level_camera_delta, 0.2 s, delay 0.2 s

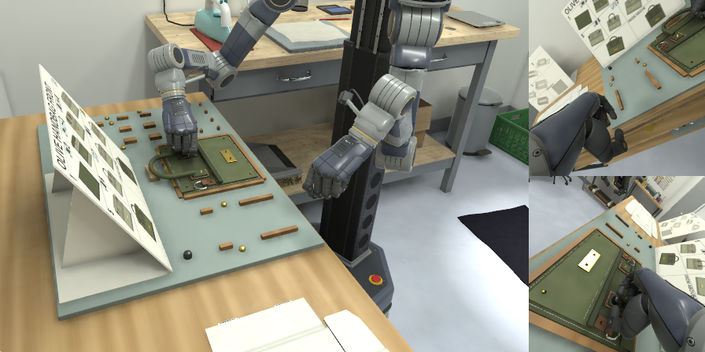R -168 617 1033, -1 100 0, 38 0 -92, 10, tips 17 29 107, 18 65 108, 7 43 73, -10 40 63, -21 40 56. L 149 565 792, 0 100 0, 87 0 49, 10, tips 18 -29 107, 17 -65 108, 7 -43 74, -10 -40 66, -21 -39 60. Base. Camera 640, 2 55 84, 100 -4 0

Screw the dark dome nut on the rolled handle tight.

R501499499500450499501t499500500i500500500m499500501r500500503l500500503 L500500500500500500501t500500500i500500500m500500500r500500500l500500500 B500500500
